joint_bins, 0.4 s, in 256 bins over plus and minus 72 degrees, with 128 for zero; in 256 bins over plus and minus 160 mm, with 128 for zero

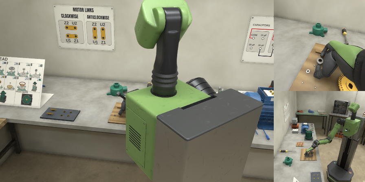R joints 28 8 80 -64 51, 676 -226 8, 30 33 -89, 74 -68 0, 21, tips 17 22 107, 17 72 107, 6 44 74, -10 40 66. Torso joints 687. Base. Camera -374 372 767, 74 -50 -46, -55 -83 2

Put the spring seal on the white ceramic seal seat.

128 128 128 128 128 44 129 132 128 129 124 128 128 128 128 128 128 128 128 128 128 128
